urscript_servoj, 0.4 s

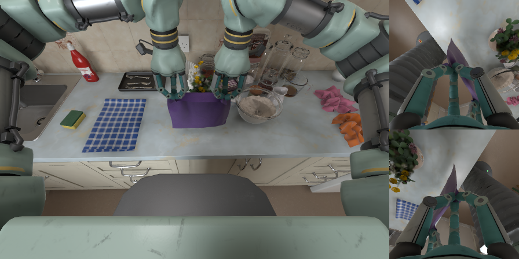R joints 98 27 -76 107 150 -133 -48, 446 -93 1184, 0 0 -100, -100 2 0, 1, tips 0 -4 146, 7 8 146, -9 6 143. L joints 107 23 -88 104 -112 116 41, 449 67 1183, 0 0 -100, 100 -2 0, 0, tips 0 3 146, 0 -10 144, -10 -7 144. Torso joints 465. Base. Head 0 55. Camera 99 2 1490, 57 0 -82, 0 -100 0
servoj([1.7071, 0.4671, -1.3190, 1.8629, 2.6263, -2.3128, -0.8310]) # right
rq_move(253) # right
set_thumb([0.000, -0.004, 0.146]) # right
set_index([0.007, 0.008, 0.146]) # right
set_middle([-0.009, 0.006, 0.143]) # right
servoj([1.8599, 0.4101, -1.5367, 1.8106, -1.9559, 2.0253, 0.7222]) # left
rq_move(254) # left
set_thumb([0.000, 0.003, 0.146]) # left
set_index([0.000, -0.010, 0.144]) # left
set_middle([-0.010, -0.007, 0.144]) # left
set_torso([0.465])
set_base([0.000, 0.000, 0.0000])
set_head([0.0001, 0.9609])

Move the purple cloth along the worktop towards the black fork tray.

rq_move(184) # right
set_thumb([0.000, 0.027, 0.121]) # right
set_index([-0.029, -0.017, 0.109]) # right
set_middle([0.022, -0.012, 0.115]) # right
servoj([1.8601, 0.4082, -1.5374, 1.8086, -1.9562, 2.0254, 0.7216]) # left
rq_move(175) # left
set_thumb([0.000, -0.030, 0.119]) # left
set_index([-0.029, 0.016, 0.110]) # left
set_middle([0.024, 0.014, 0.112]) # left
set_base([0.002, 0.070, -0.0023])
set_head([0.0022, 0.9588])
